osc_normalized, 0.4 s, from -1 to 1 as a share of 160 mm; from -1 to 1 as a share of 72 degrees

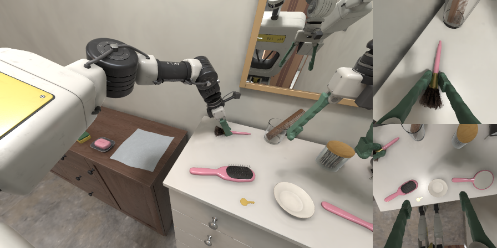R 570 -158 233, 0 0 -100, 0 -100 0, 124. L 778 79 20, 17 -42 -89, -92 -39 0, 17. Camera 205 35 484, 72 32 -61, 41 -91 0

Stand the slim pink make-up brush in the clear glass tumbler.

[0.000, 0.000, 0.000, 0.000, 0.000, 0.000, -1.00, 0.000, 0.000, 0.056, 0.000, 0.000, 0.000, 1.00]
